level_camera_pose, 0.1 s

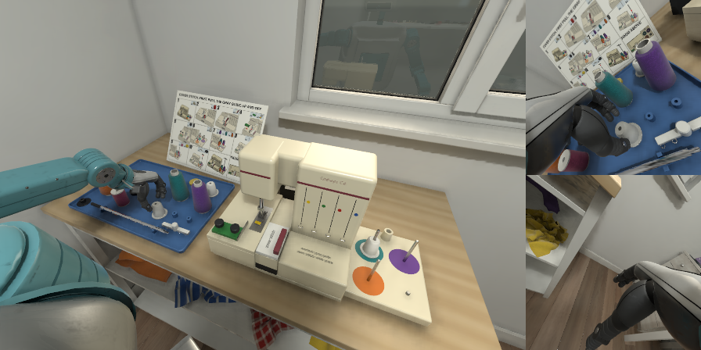R 441 662 -141, 0 100 0, 68 0 74, 96, tips 15 -12 123, 21 106 124, 4 106 125. L -334 477 502, 0 100 -1, -17 -1 -98, 44, tips 15 -18 124, 24 -76 125, 7 -77 126. Base. Head 43 37. Camera 1340, 0 60 80, 100 0 0
R610666215500600500568500574096t500500500i500500500m500500500 L417619375500600499483499402044t500500500i500500500m500500500 B500500500 E500500

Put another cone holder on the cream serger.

L417623375500600500483500402044
